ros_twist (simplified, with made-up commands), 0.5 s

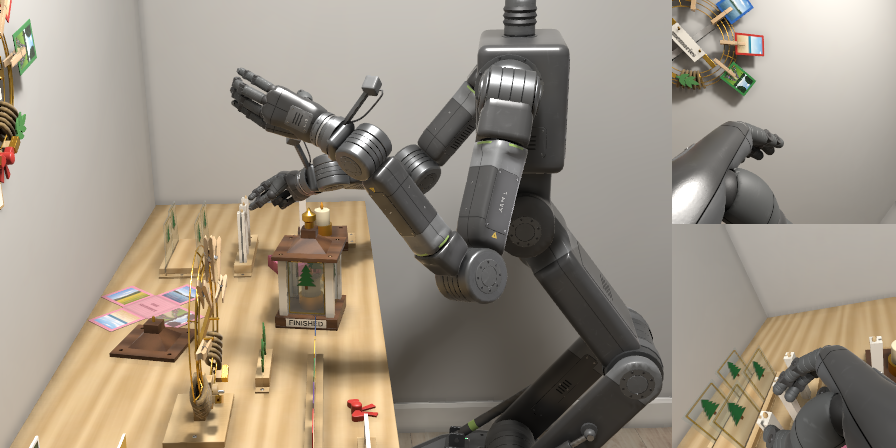R 558 -14 166, 82 15 -55, 18 -98 0, 32, tips 15 23 124, 24 70 126, 6 70 125, -10 40 66, -21 39 60. L 416 354 492, 51 -84 18, -77 -54 -36, 96, tips 15 12 123, 21 -106 124, 4 -106 125, -13 -107 122, -28 -104 102. Base. Camera 44 1840 752, 17 -93 -32, -99 -17 -2

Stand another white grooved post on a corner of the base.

right_twist: {linear: {x: 0.049, y: 0.009, z: -0.058}, angular: {x: 0.02, y: -0.01, z: 0.00}}
right_gripper: {position: 0.029}
right_thumb: {thumb_x: 0.000, thumb_y: 0.003, thumb_z: 0.000}
right_index: {index_x: 0.000, index_y: -0.002, index_z: 0.000}
right_middle: {middle_x: 0.000, middle_y: -0.004, middle_z: 0.000}
right_ring: {ring_x: 0.000, ring_y: 0.000, ring_z: 0.000}
right_little: {little_x: 0.000, little_y: 0.000, little_z: 0.000}
left_twist: {linear: {x: 0.000, y: 0.000, z: 0.000}, angular: {x: 0.00, y: 0.00, z: 0.00}}
left_gripper: {position: 0.096}
left_thumb: {thumb_x: 0.000, thumb_y: 0.000, thumb_z: 0.000}
left_index: {index_x: 0.000, index_y: 0.000, index_z: 0.000}
left_middle: {middle_x: 0.000, middle_y: 0.000, middle_z: 0.000}
left_ring: {ring_x: 0.000, ring_y: 0.000, ring_z: 0.000}
left_little: {little_x: 0.000, little_y: 0.000, little_z: 0.000}
cmd_vel: {linear: {x: 0.000, y: 0.000}, angular: {z: 0.000}}
